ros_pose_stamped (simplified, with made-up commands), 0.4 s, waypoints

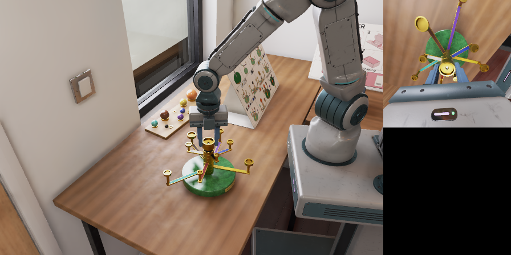R 437 69 155, 0 0 -100, -98 -19 0, 38. Base. Camera 338 831 758, 16 -80 -58, -98 -17 -3
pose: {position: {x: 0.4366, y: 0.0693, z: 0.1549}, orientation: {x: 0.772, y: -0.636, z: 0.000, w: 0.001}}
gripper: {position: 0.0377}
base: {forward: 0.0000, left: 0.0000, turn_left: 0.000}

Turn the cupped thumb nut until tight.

pose: {position: {x: 0.4366, y: 0.0694, z: 0.1548}, orientation: {x: 0.398, y: -0.917, z: -0.001, w: 0.000}}
gripper: {position: 0.0277}
base: {forward: 0.0001, left: 0.0000, turn_left: 0.000}
